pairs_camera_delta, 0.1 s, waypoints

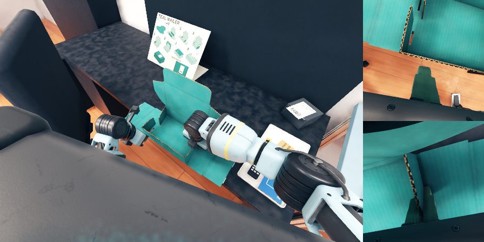R 73 113 701, 10 50 86, 78 50 -38, 2. L -160 71 674, 26 26 93, 81 46 -36, 0. Base. Head 21 53. Camera 1385, 0 -60 -80

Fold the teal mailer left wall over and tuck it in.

R: position x=+1 y=+13 z=+13 rotation rx=-0.7 ry=-0.3 rz=-0.4 grip=-2 | L: position x=-87 y=-12 z=+26 rotation rx=+11.1 ry=+6.9 rz=-4.8 grip=+1 | base forward=+0 left=+0 turn_left=+0.0 | head pan=-0.3 tilt=+0.0
